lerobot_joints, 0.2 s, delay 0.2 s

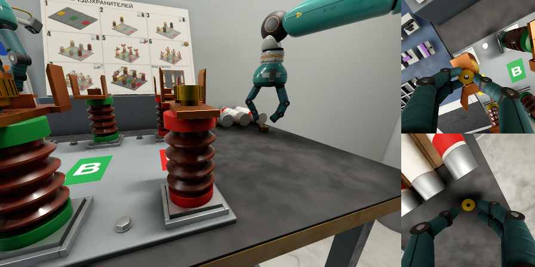R joints 90 92 -66 92 -82 84 -27, 512 -436 51, 0 -1 -100, -65 -76 0, 32, tips 0 -25 145, 12 24 147, -12 25 147. L joints 122 48 -79 64 -79 96 -86, 621 136 145, -1 1 -100, -64 -77 0, 15, tips 0 16 145, 12 -18 146, -12 -15 145. Torso joints 391. Base. Camera 179 -43 142, 85 -44 -29, -46 -89 0
{"right_j1.pos": 90.4, "right_j2.pos": 91.9, "right_j3.pos": -66.3, "right_j4.pos": 92.3, "right_j5.pos": -82.2, "right_j6.pos": 84.3, "right_j7.pos": -26.6, "right_grip.pos": 26, "right_thumb_x.pos": 0.0, "right_thumb_y.pos": -24.8, "right_thumb_z.pos": 145.1, "right_index_x.pos": 11.5, "right_index_y.pos": 24.4, "right_index_z.pos": 146.7, "right_middle_x.pos": -11.5, "right_middle_y.pos": 24.6, "right_middle_z.pos": 146.9, "left_j1.pos": 121.8, "left_j2.pos": 47.6, "left_j3.pos": -78.8, "left_j4.pos": 64.2, "left_j5.pos": -79.1, "left_j6.pos": 96.1, "left_j7.pos": -85.7, "left_grip.pos": 12, "left_thumb_x.pos": 0.0, "left_thumb_y.pos": 16.0, "left_thumb_z.pos": 144.6, "left_index_x.pos": 11.5, "left_index_y.pos": -18.2, "left_index_z.pos": 146.4, "left_middle_x.pos": -11.5, "left_middle_y.pos": -14.5, "left_middle_z.pos": 145.1, "t1.pos": 391.3, "forward.pos": 0.0, "left.pos": 0.0, "turn_left.pos": 0.0}

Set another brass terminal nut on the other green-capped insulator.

{"right_j1.pos": 90.4, "right_j2.pos": 91.9, "right_j3.pos": -66.4, "right_j4.pos": 92.3, "right_j5.pos": -82.2, "right_j6.pos": 84.3, "right_j7.pos": -26.6, "right_grip.pos": 26, "right_thumb_x.pos": 0.0, "right_thumb_y.pos": -25.1, "right_thumb_z.pos": 145.1, "right_index_x.pos": 11.5, "right_index_y.pos": 23.6, "right_index_z.pos": 146.8, "right_middle_x.pos": -11.5, "right_middle_y.pos": 24.7, "right_middle_z.pos": 146.9, "left_j1.pos": 121.9, "left_j2.pos": 47.6, "left_j3.pos": -78.7, "left_j4.pos": 64.1, "left_j5.pos": -79.0, "left_j6.pos": 96.2, "left_j7.pos": -86.3, "left_grip.pos": 17, "left_thumb_x.pos": 0.0, "left_thumb_y.pos": 20.2, "left_thumb_z.pos": 145.0, "left_index_x.pos": 11.5, "left_index_y.pos": -22.7, "left_index_z.pos": 146.9, "left_middle_x.pos": -11.5, "left_middle_y.pos": -18.2, "left_middle_z.pos": 145.4, "t1.pos": 391.3, "forward.pos": 0.0, "left.pos": 0.1, "turn_left.pos": 0.0}
